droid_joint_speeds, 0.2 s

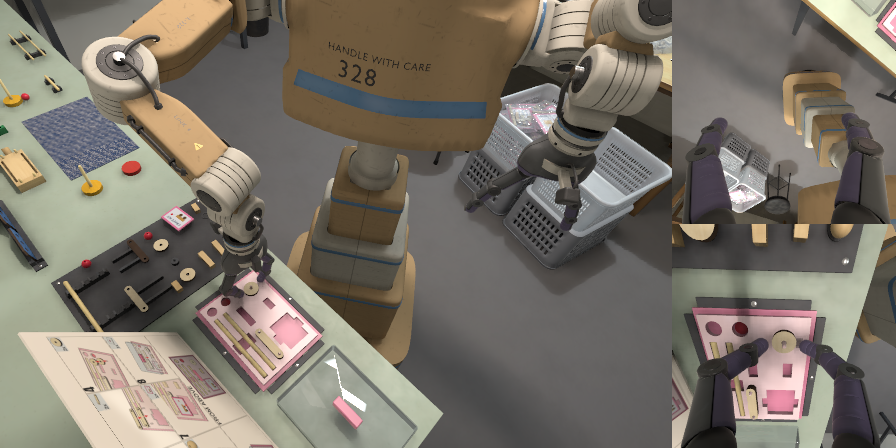R joints 85 23 -109 94 -69 -7 15, 377 -201 27, 0 0 -100, -82 57 0, 34, tips 0 -26 146, 0 25 147. L joints 142 33 -118 129 -65 34 -87, 299 233 290, 0 0 -100, 0 -100 0, 126, tips 0 75 146, 0 -74 147. Torso joints 535. Base. Camera 748 -13 757, -61 -5 -79, -18 98 8

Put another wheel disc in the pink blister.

[0.14, 0.23, 0.14, 0.25, -0.19, 0.07, 0.42, 0.71, 0.000, -0.005, 0.000, 0.000, 0.005, 0.000, 0.00, 0.00, 0.00, 0.00, 0.00, 0.00, 0.00, 0.00, 0.000, 0.000, 0.000, 0.000, 0.000, 0.000, 0.000, 0.000, 0.000, 0.00]
